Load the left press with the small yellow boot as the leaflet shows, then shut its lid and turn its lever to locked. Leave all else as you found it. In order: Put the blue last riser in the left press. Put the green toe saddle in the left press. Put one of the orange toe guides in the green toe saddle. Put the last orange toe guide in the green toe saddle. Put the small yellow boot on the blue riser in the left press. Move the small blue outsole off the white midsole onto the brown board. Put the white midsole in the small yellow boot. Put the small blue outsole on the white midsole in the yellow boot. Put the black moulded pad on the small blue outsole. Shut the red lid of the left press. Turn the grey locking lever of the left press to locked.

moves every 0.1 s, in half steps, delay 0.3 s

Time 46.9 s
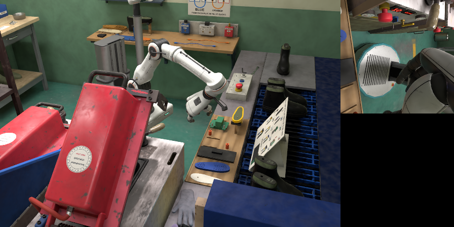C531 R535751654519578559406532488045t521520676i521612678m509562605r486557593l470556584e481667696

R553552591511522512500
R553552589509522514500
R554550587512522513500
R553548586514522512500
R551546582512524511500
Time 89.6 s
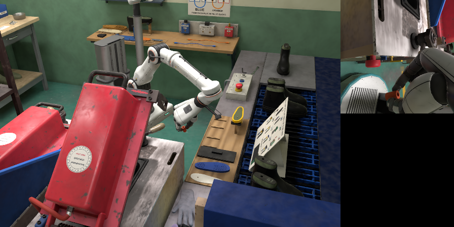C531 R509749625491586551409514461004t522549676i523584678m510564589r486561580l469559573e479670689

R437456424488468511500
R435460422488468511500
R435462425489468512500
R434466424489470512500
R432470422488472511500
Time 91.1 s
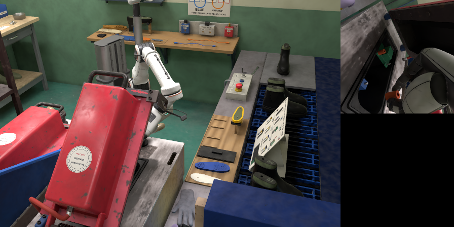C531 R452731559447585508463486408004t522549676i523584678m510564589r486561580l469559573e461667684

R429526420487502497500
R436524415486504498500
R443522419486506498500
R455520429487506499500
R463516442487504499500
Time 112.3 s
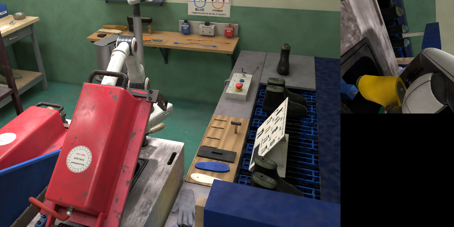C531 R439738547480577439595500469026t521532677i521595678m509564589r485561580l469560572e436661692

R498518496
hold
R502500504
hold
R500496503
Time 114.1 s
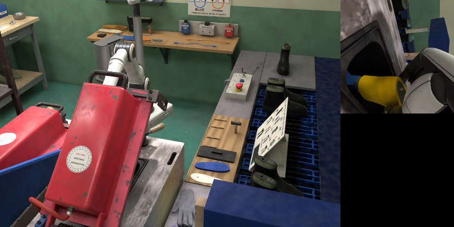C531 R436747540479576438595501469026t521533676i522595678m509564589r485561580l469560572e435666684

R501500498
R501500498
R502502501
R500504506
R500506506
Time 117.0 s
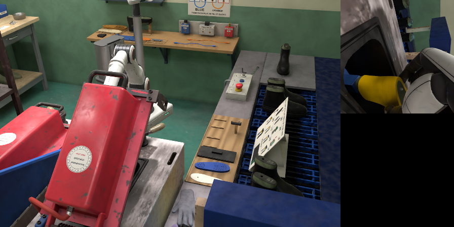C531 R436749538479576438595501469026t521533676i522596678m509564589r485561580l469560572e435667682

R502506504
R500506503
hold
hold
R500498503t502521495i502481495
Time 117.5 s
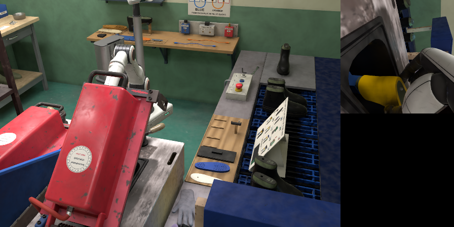C531 R437751538479576438595501469026t521532676i522595678m509564589r485561580l469560572e434667682

Rt501508499i501493499
Rt500499500i500501500
R500496503t500499500
R502488504t500498500i500501500
R503478508t500498500i500502500
R507462519497502500500t500496500i500506500m500499502r500499501l500499501
R511448530498502499500t500490499i500513499m500499508r500499502l501498505
R519438548501500498500t500488500i500514500r500497509l500498504
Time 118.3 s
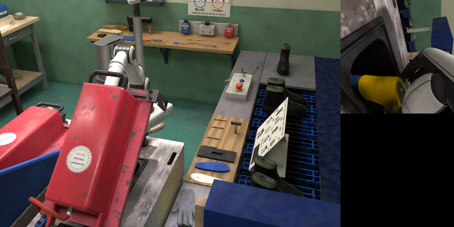C531 R436751538479576438595501469030t522530677i522598678m509564589r485561580l469560572e434667682

R529440565507502501500t500492500m499500509r500498506l501497508
R551452566513508506500t500498500m499500508r500499504l500499505
R572464557519516511500t500501500m500499507r500500503l500500504
R584472550521520513500m500499505l501500502
R587474547516522512500r500500503l501500502
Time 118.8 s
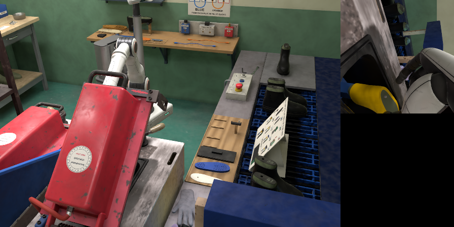C531 R441738548478576439595501468049t521518677i522613678m509563597r486558587l469557577e437660694

R588480548512524511500r500500503l501500502
R596486552511524509500r500500503l501500502
R597492556509526508500r500500503
R596500557508526507500r500499502l501499501
R592508559505526504500l500499501
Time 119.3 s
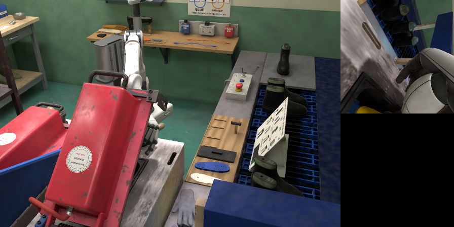C531 R459731561463581454588515455048t521519677i522614678m509561605r486558590l469556582e446655705

R589514559503528503500
R588520561500530503500
R588526561499532502500
R586532559494532498500
R583536557491532495500
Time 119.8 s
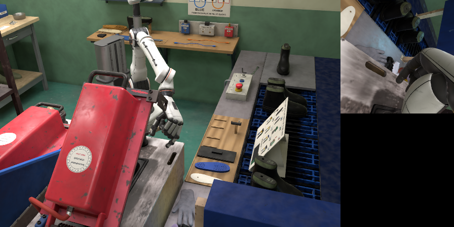C531 R486732579448580472571524434048t521519677i522614678m509561605r486557594l469555584e453654710

R580542554491532492500
R576548547491532489500
R572554542489532485500
R568558538489530482500
R563562531490530481500
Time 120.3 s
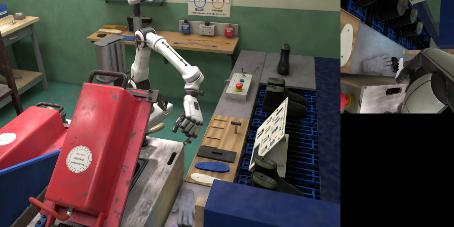C531 R509741596443581484549517414048t521519677i522614678m509561605r486557594l469555585e462656710

R557566526491528479500
R554570520493526475500
R550568519494526473500
R545568515495526472500
R542568510498524472500
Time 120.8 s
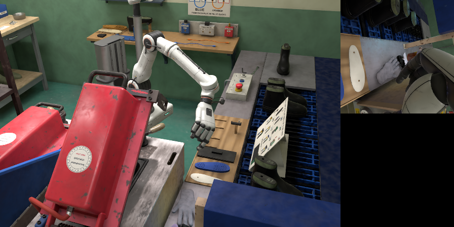C531 R527758605453588491523503403048t521519677i522614678m509561605r486557594l469555585e473660706

R537564509499522470500
R534558506499522470500
R529548507501520474500
R523538504500514479500
R516524503500510484500
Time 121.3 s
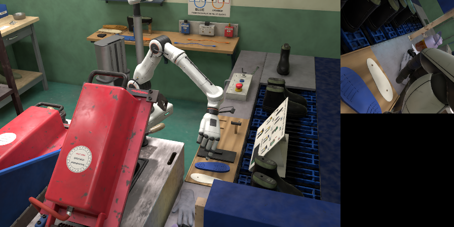C531 R541778609475597497499497400048t521519677i522614678m509561605r486557594l469555585e482665702

R509514502501506490500
R503506500501504493500
hold
hold
R499498502
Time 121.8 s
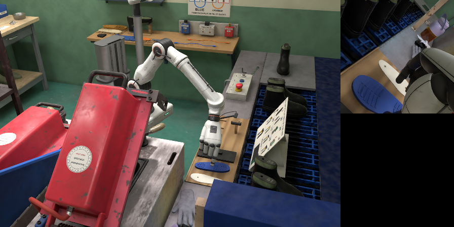C531 R548787611491600500485499401048t521519677i522614678m509561605r486557594l469555585e485668699

hold
hold
R497500500
hold
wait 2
R499504502
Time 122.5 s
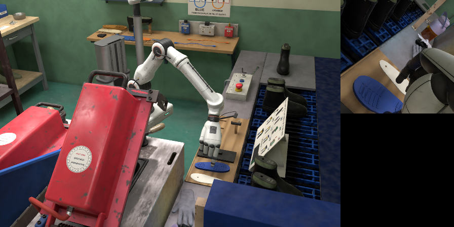C531 R548788611493600500484499401048t521519677i522614678m509561605r486557594l469555585e485668699

R500512500
R503526500
R506534500498502499500
R504540501
R502538501
R499528502
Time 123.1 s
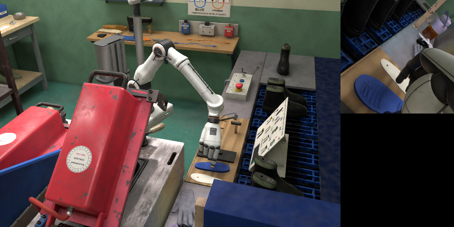C531 R548791610493600501484499401048t521519677i522614678m509561605r486557594l469555585e486669698

R499516502
hold
hold
hold
R497502500499500502500t500505500i499495500
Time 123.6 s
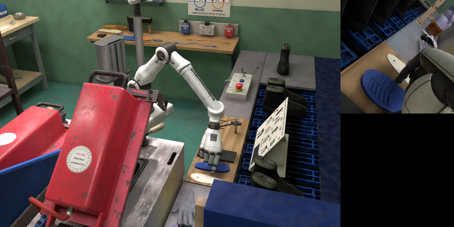C531 R549800610493600500483499401048t521519676i522614678m509561605r486557594l469555585e489673696

hold
Ri500495500
Rt500505500i500494500
Ri500499500
Rt500505500
Rt500503500i500496499
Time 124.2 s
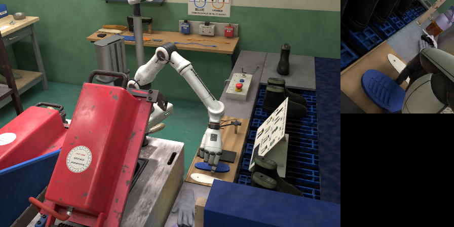C531 R549800611493600500483499401044t521520677i521610678m509561605r486557594l469555585e489673696

Rt501506500i501492499m500500497r500501497l501501497
Rt501507499i501492499m500500495r500500496l501501496
Rr500500496
Rm500500495r500500496l501501496
Rm500500496r500500496
Rm500500496r500501496l500501497
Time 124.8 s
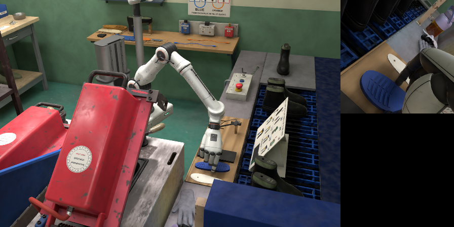C531 R549800610493600500483499401041t521521677i522606678m509562601r486557590l470556581e489673696

Rm500500496r500501496l500501497
hold
Rm500501497r500501497l500501498
hold
Rr499502498
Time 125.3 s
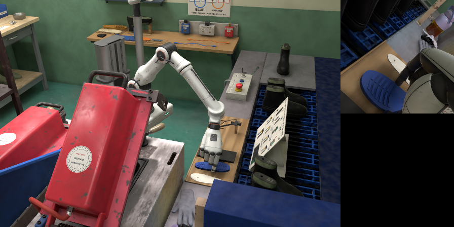C531 R549800610493600500483499401041t521521676i522606678m509562595r486558585l470558576e490673696

hold
R497498500
R497492500
R499478502
R499464502
R499458507500504500500
R501460514500508500500
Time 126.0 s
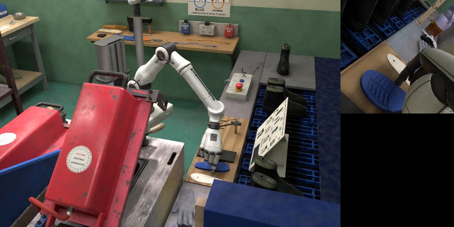C531 R549799610493600500483499401042t521521676i522606678m509563593r485559582l469559575e489673696

R505470525500514500500
R505484534500518500500
R506496539500522500500
R507498541502522501500
R509498542502522501500
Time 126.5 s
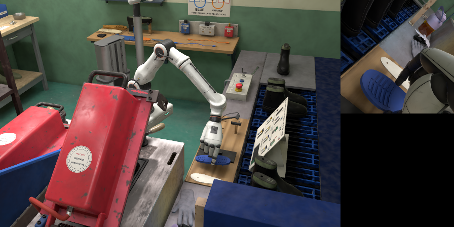C531 R550790614493600500476498403042t521521676i522606678m509563593r485559582l469559575e487669700

R507498541502524501500
R507498541502522501500
R507498541503522500500
R506498542501522498500
R504498541500522500500
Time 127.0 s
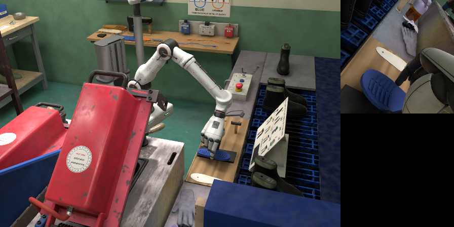C531 R552790625493600501455498411042t521521676i522606678m509563593r485559582l469559575e491670703

R507498541502522501500
R507498541502524501500
R507498541503524500500
R506498539503522500500
R506500539502522501500
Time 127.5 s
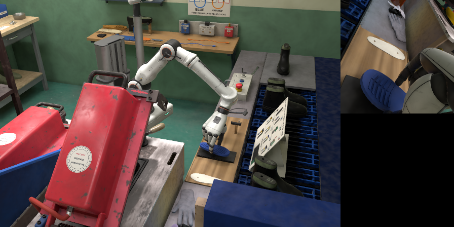C531 R554789637494600502438498422042t521521676i522606678m509563593r485559582l469559575e495672706

R507498541502522501500
R506498542503522500500
R504498541501522498500
R506498539500522500500
R506496539502522501500
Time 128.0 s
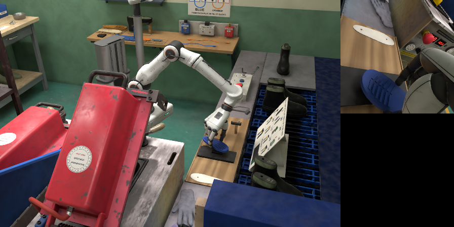C531 R556789647494600504423498436042t521521676i522606678m509563593r485559582l469559575e499675707

R506496539503522500500
R506498539501522498500
R506498539501522498500
R504498541503522500500
R506498542503522500500
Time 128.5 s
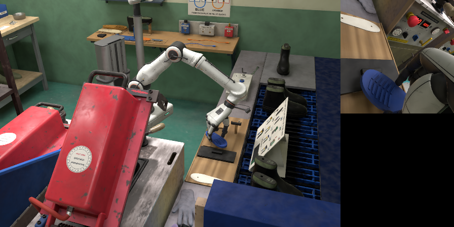C531 R558789659496600505411498455042t521521676i522606678m509563593r485559582l469559575e502677709

R507496541500522500500
R506496539500522500500
R506498539503522500500
R506498539503522500500
R504498541503522500500
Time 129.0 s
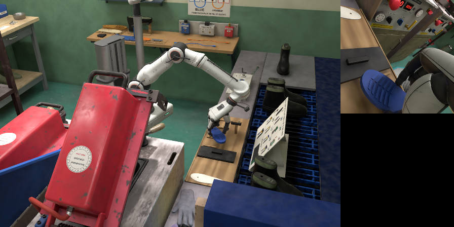C531 R560788670497600505403498475042t521521676i522606678m509563593r485559582l469559575e505679711

R504496541501524498500
R506496539501524498500
R506498539501522498500
R504504538501520498500
R502518531503516500500
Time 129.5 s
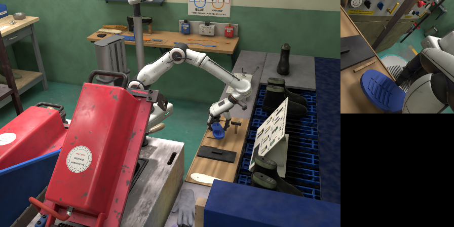C531 R562788681498600506400498497042t521521676i522606678m509563593r485559582l469559575e507680712

R501538517503510500500
R499542504
R496530499
R497514497
R498504499
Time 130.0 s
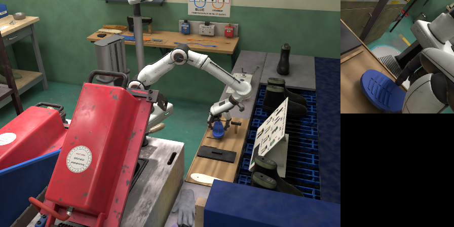C531 R563794689499600507401498511042t521521676i522606678m509563593r485559582l469559575e509682713

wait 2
R498498499t500504500i500497500
R498496499t500499500i500499500
Ri500501500
R497496500t500498500i500501500
R497492500t500498500i500502500
R497484500t500497500i500503500
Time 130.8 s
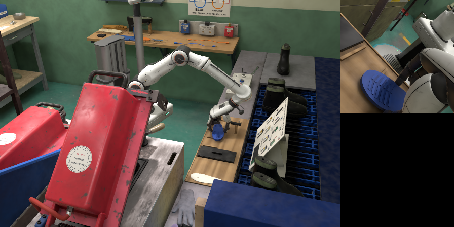C531 R563797689499600507401498511042t521521676i521607678m509563593r485559582l469559575e510684712

R497474500i500505500m500500503r500499502l500499502
R497468500t501500500m500499507l501498505
R498472499t500502500i500503500m500500508r501496505l500499504
R498482499m500500508r501497505l500501504
R497492500m500500506r500497505l500500502
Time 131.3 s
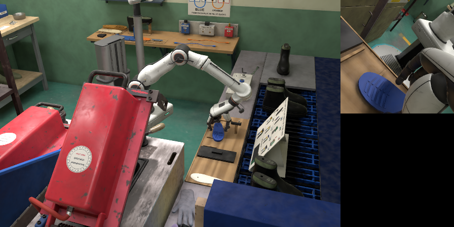C531 R563794689499600507401499511047t521518676i521610678m509563593r486559582l469558575e509682713

R497496500r500500503l501500502
Rr500500503l500499502
Rr500501502l500500502
Rr500501502l500499502
Rr500501502l501499501
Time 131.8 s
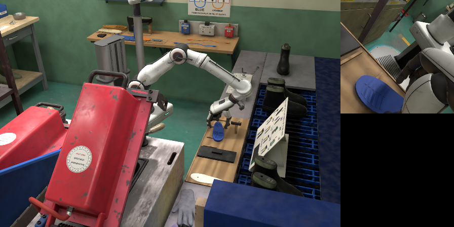C531 R563790689499600507401499511047t521519676i521613678m509562605r486555590l469557581e508681713

Rl501499501
R497498497r500501502l501499501
hold
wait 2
Rt501499500i500502500
Rt500492502i499511502
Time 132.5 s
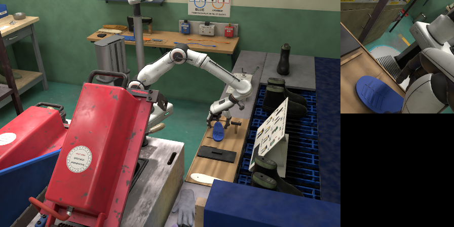C531 R563790689499600507401498511047t521519676i521613678m509562605r486557594l470556584e508681713

Rt500479502i499523501
Rt501477501i501525499
Rt500474497i501523496
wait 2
Rt500497499
hold
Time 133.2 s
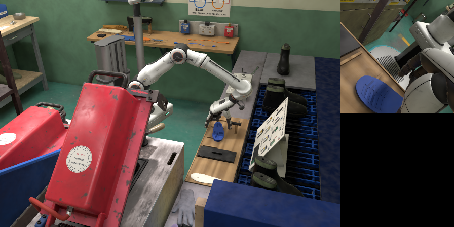C531 R563790689499600507401498511081t521498678i521638679m509562605r486557594l470555584e508681713

hold
hold
R495498496501498498500t500507502i500493502
R495496490503494500500t500512502i500486502
R493492478508488499500t500516501i500482501
R489490470511484499500t500512500i500487500
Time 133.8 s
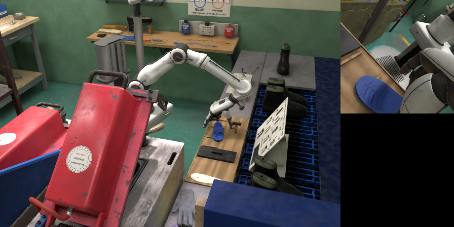C531 R563790689499600507401499511099t521485675i521648676m509562605r486557594l470555584e508681713

R486488458514478499500t500509500i500489500
R485486450517474499500t500510500i500488500
R482486445520472499500t500512500i500487500
R480488440521470500500t500510499i500488496
R477490438520470501500t500510500i500488489
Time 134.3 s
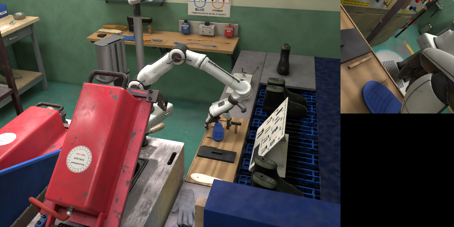C531 R561788681498598517400499496069t521504677i521626678m509562605r486557594l470555584e507681710

R477492435520470501500t501509497i500494493
R474494435518470500500t500510491i500497493
R471496430518468500500t501505496i500498499r499500499
R471496427517468502500t500501503i501495497m500500496r499500496l500501497
R469498423516468503500t500495506i500500499m500500501r499500500l500500501
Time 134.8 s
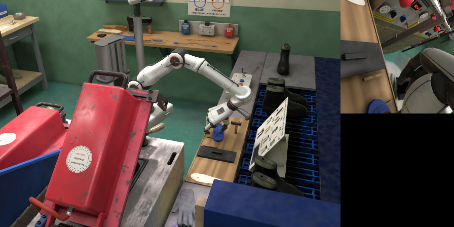C531 R555785665491593536405503468043t522521675i521607669m509562605r486557594l470555584e506683702

R467500419516468503500t500501497r500500501l500500501
R464502413516468503500t499503491
R464502407512468505500t500505491
R464502405509466505500t499503499i500497500m500500498r500500499l501500499
R462504403505466507500t500500499i500501500m500500499r500501500l501500500
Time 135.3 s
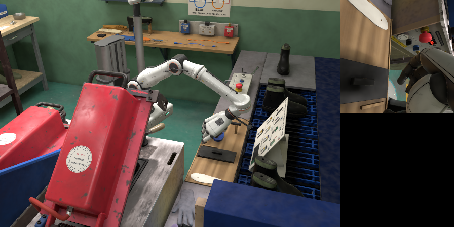C531 R547784645476585547419509442039t522523673i522606666m509562605r486557594l469556585e505689693

R464504402502466507500t500499498i500501500m500501500r500500501
R468504403499468510500t500499497m500500501r500500501
R471506403496466510500
R476514405495466512500
R484518412494468513500
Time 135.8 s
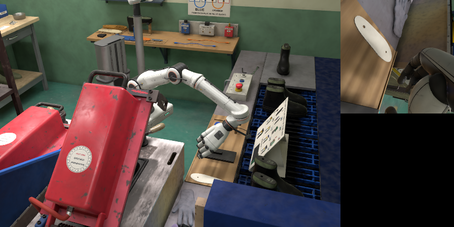C531 R536785618456578544440511421037t522526666i522607666m509562605r486557594l470556585e504698683

R492524427494474513500
R500522445495480512500
R506518463496486507500
R507510477497490503500
R504504490
